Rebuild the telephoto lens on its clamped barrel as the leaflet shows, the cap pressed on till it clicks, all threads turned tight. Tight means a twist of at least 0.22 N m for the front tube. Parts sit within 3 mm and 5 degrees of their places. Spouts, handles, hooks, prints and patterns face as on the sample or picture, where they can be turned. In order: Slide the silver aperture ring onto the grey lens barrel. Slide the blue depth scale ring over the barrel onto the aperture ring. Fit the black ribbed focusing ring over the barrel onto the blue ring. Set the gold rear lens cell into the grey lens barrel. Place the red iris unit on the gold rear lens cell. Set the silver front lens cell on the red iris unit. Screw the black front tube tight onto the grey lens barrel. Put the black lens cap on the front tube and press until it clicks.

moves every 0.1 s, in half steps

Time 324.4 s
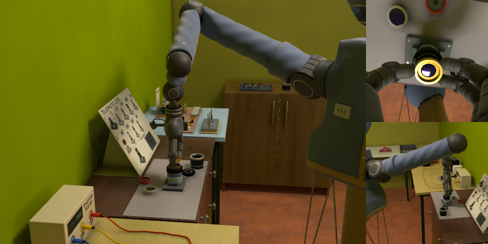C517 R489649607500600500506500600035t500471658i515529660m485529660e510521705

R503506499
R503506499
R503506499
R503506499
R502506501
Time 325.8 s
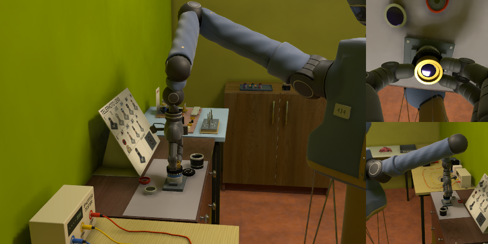C517 R489652606500600500506500600037t500470658i515530660m485529660e509522703

R502482501t500498500i500502500m500502500
R502472501t500497500i500503500m500503500e505504513
R491474500500502500500t500494503i500506503m500506503
R477486502500504500500i500504502m500505502
R451504505500508500500t500496502
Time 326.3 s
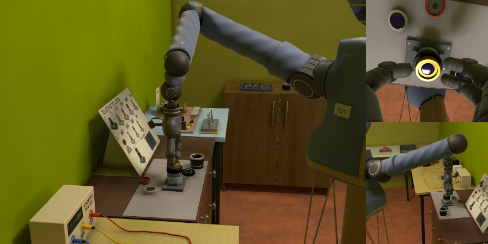C517 R486648607500600499508501600048t500465661i515535662m485535662e510522705

R430520506500512500500i500501500
R419532507500516500500
R416536508499516502500
R428536507499516502500
R442532505499514502500e483524485
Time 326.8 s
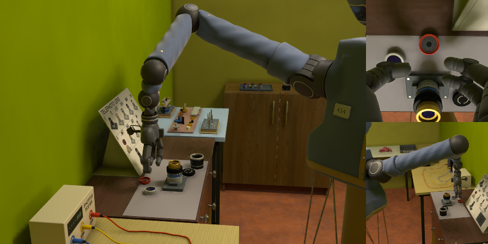C517 R466656610501600499520500598051t500463661i515536662m485536662e506525701

R462524504499512502500e486522491
R479516501499508502500e491516496
R493508501e495510497
R500502500501502503500e496508498
hold
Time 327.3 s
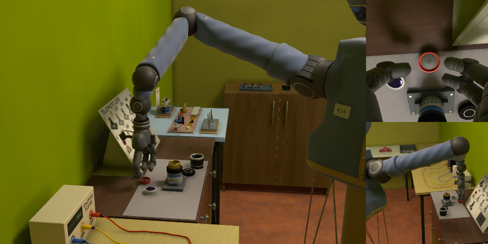C517 R460661611500600499527501596051t500463661i515536662m485536662e504527699

hold
hold
hold
R504506502
R504514502
R504522502
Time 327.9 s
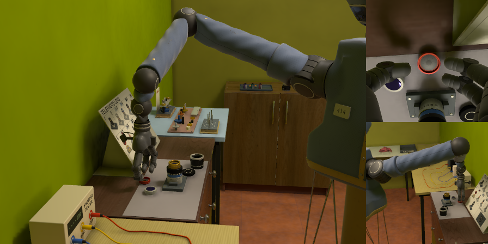C517 R460663611500600500527501596051t500463661i515536662m485536662e503528699

R504522502t500500499i500500499m500499499
R504522502
R502518501t500501498i500499500m500499500
R503514499t500503499i500498500m500498500
R503510499t500503499i500496499m500497499
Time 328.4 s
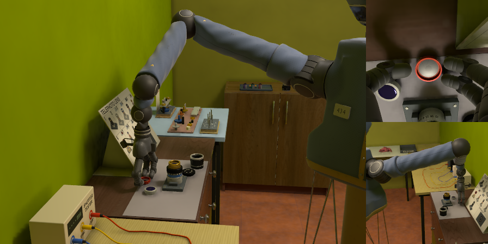C517 R460669611500600500527500596047t500465659i515535662m485534661e502530697

R503506499t500501501i500499500m500499500
R503502499t500502500i500498499m500499499
R503500499t500503499i500497499m500497499
hold
R503498499i500499499m500499499
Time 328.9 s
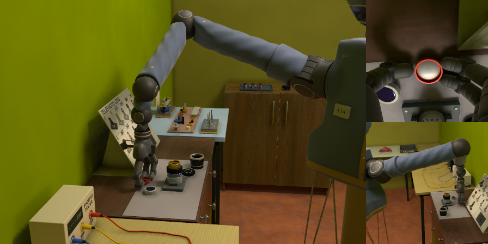C517 R460671611500600500527500596040t500468658i515531660m485531660e502531697

Rt500503499i500498499m500498499
Rt500503500i500497500m500497500
Rt500501500i500499500m500499500
Rt500502499i500498499m500498499
Rt500503499i500497499m500497499
R502490501
R502480501t500504499i500496499m500497499
R507462499
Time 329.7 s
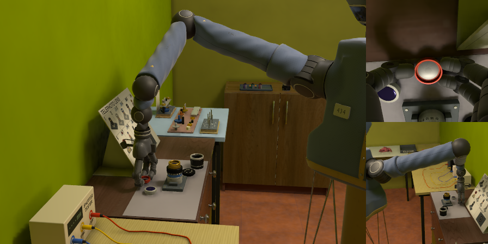C517 R460669611500600500527501596036t500470658i515529660m485529659e502530698

R516442499m500497499e512488517
R532422498i500496499e519482525
R554414495t500504498e523478527
R573418491
R585428490
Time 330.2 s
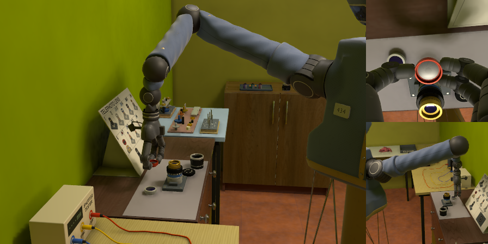C517 R470651610499600499527501596035t500471658i515529660m485529659e508524704

R585448490
R579472489
R564492491
R545500495
R526502497
